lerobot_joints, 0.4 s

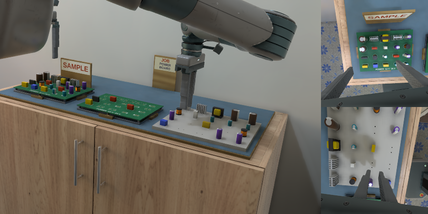R joints 59 57 -70 109 73 -89 -32, 544 -344 91, -1 0 -100, -99 16 1, 24. L joints 66 44 -63 100 74 -102 50, 617 283 169, 0 0 -100, 0 -100 0, 128. Torso joints 776. Base. Camera -573 -622 446, 90 30 -31, 33 -94 8
{"right_j1.pos": 59.0, "right_j2.pos": 56.7, "right_j3.pos": -70.0, "right_j4.pos": 109.1, "right_j5.pos": 72.6, "right_j6.pos": -89.2, "right_j7.pos": -31.5, "right_grip.pos": 19, "left_j1.pos": 65.7, "left_j2.pos": 44.1, "left_j3.pos": -63.0, "left_j4.pos": 99.7, "left_j5.pos": 74.3, "left_j6.pos": -101.8, "left_j7.pos": 49.8, "left_grip.pos": 100, "t1.pos": 775.5, "forward.pos": 0.0, "left.pos": 0.0, "turn_left.pos": 0.0}

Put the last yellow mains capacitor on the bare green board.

{"right_j1.pos": 55.1, "right_j2.pos": 61.9, "right_j3.pos": -69.7, "right_j4.pos": 102.3, "right_j5.pos": 72.0, "right_j6.pos": -82.7, "right_j7.pos": -41.9, "right_grip.pos": 19, "left_j1.pos": 65.7, "left_j2.pos": 44.0, "left_j3.pos": -63.0, "left_j4.pos": 99.6, "left_j5.pos": 74.2, "left_j6.pos": -101.8, "left_j7.pos": 49.8, "left_grip.pos": 100, "t1.pos": 775.5, "forward.pos": 0.0, "left.pos": -0.1, "turn_left.pos": 0.0}
